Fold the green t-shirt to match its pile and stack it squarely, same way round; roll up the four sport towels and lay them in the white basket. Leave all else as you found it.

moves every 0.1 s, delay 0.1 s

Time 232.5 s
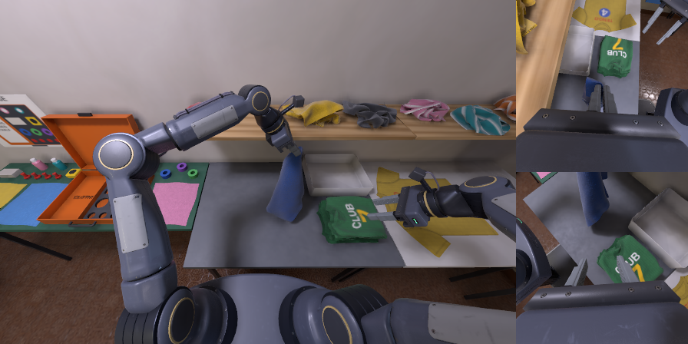C548 R586624319455582535561500579055e577541237 L530599358561579503504501400004e427567317 E500548

hold
hold
hold
R498499498 L498499499
hold
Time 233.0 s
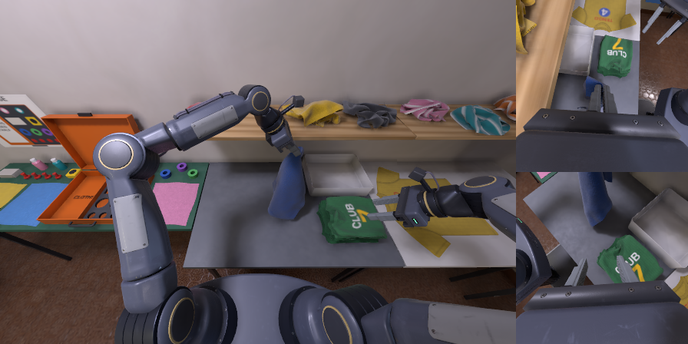C548 R586624319455582535561500579055e577541237 L530599358561579503504501400004e427567317 E500548

hold
hold
hold
hold
hold
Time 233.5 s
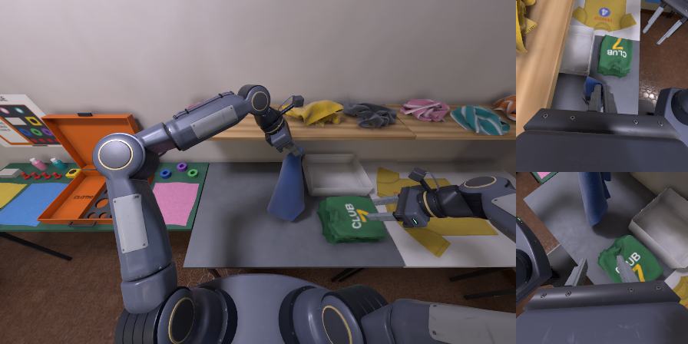C548 R586624319455582535561500579055e577541237 L529599358561579503504501400004e427567317 E500548

hold
hold
hold
hold
hold
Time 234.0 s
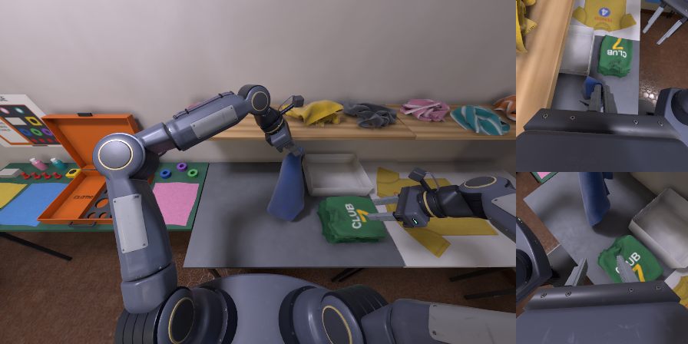C548 R586624319455582535561500579055e577541237 L529599358561579503504501400004e427567317 E500548

hold
hold
hold
hold
hold
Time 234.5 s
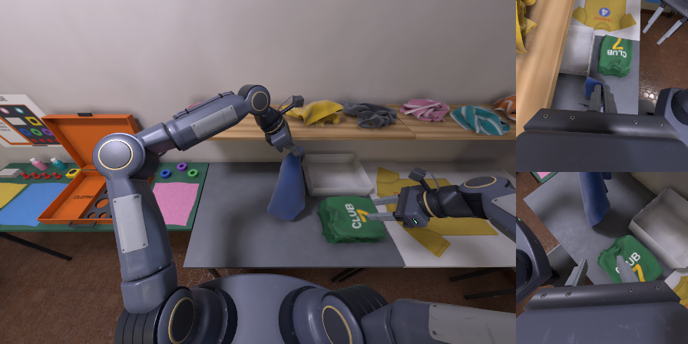C548 R586624319455582535561500579055e577541237 L529599358561579503504501400004e427567317 E500548

hold
hold
hold
hold
hold
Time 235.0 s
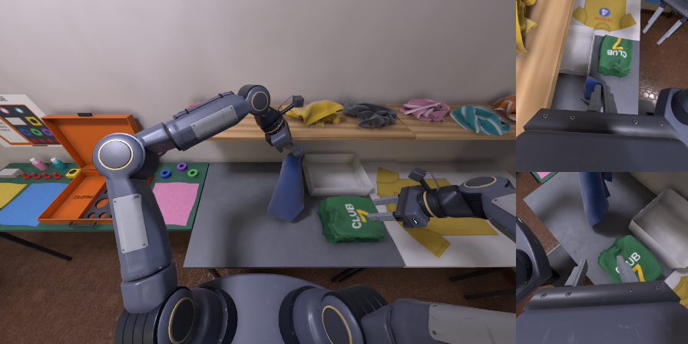C548 R586624319455582535561500579055e577541237 L529599358561579503504501400004e427567317 E500548

hold
hold
hold
hold
hold
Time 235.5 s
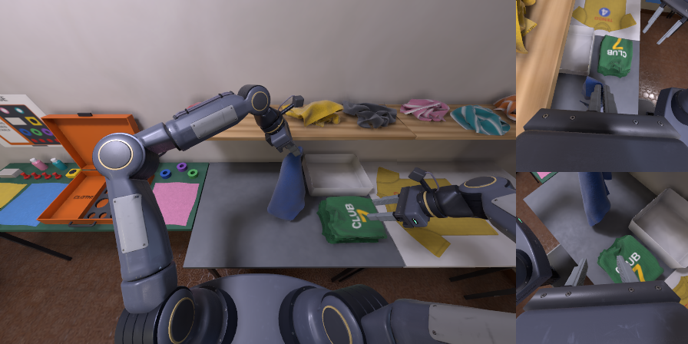C548 R586624319455582535561500579055e577541237 L529599358561579503504501400004e427567317 E500548

hold
hold
hold
hold
hold
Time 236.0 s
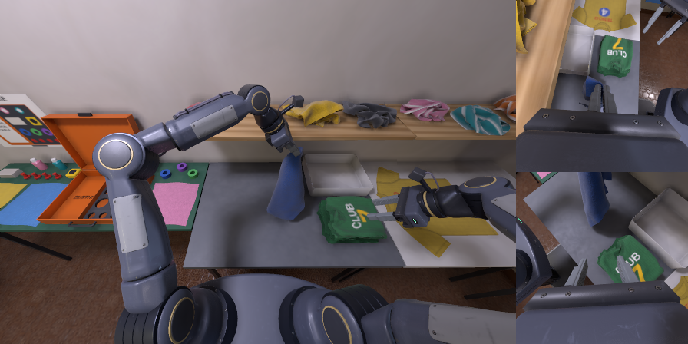C548 R586624319455582535561500579055e577541237 L529599358561579503504501400004e427567317 E500548

hold
hold
hold
hold
hold
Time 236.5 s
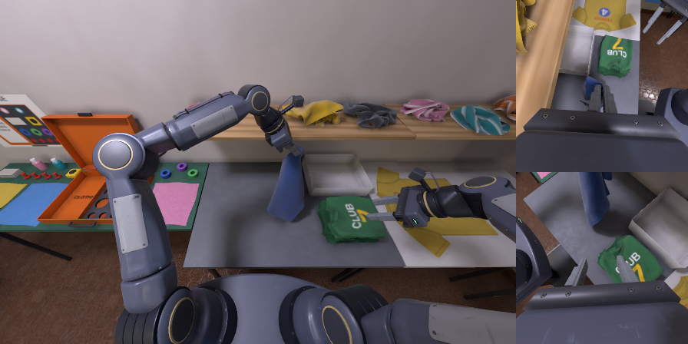C548 R586624319455582535561500579055e577541237 L529599358561579503504501400004e427567317 E500548

hold
hold
hold
R499500499 L496503496
R498501499500500499500 L493509493
R496501499499500499500 L489515490
